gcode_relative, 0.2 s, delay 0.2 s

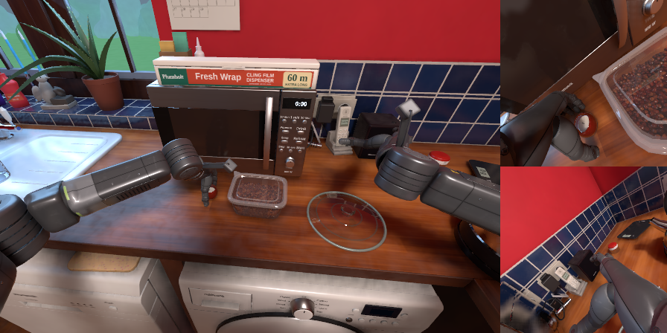R 592 -302 1124, 91 28 -31, 29 -96 0, 96, tips 15 -36 106, 21 130 107, 4 130 108, -13 131 104, -30 123 86. L 585 125 931, 0 1 -100, -100 8 0, 76, tips 15 -1 124, 21 -92 126, 4 -92 125, -12 -93 122, -28 -94 107. Base. Head 0 34. Camera 104 -1 1392, 80 0 -60, 0 -100 0

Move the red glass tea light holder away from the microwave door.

T2 G91 G1 X0.0 Y0.0 Z0.0 A0.0 B0.0 C0.0 S41.6
T2 M100 (thumb) 0.0 -5.7 0.1
T2 M100 (index) 0.0 7.1 0.0
T2 M100 (middle) 0.0 7.3 0.0
T2 M100 (ring) 0.0 7.1 0.0
T2 M100 (little) -0.3 6.4 0.4
